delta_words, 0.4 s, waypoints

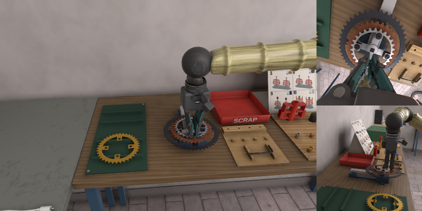R 108 465 577, 2 100 0, 99 -2 11, 8. Camera 558, -1 55 84, 100 2 0

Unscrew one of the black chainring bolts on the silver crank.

R left 9 down 1 near 3 ccw 22 tipleft 1 close 8
